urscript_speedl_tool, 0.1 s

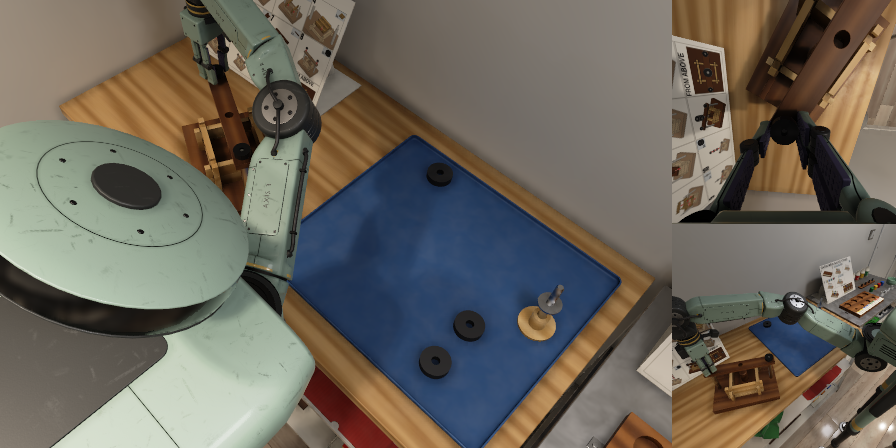R -240 847 996, 0 100 1, -65 1 -76, 32. Base. Camera 1046, 2 82 57, 100 -2 0

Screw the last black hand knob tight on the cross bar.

speedl(in_tool([-0.004, 0.008, 0.001, 0.00, -0.01, 0.06]), a=5)
rq_move(165)
set_base([0.000, 0.000, 0.00])
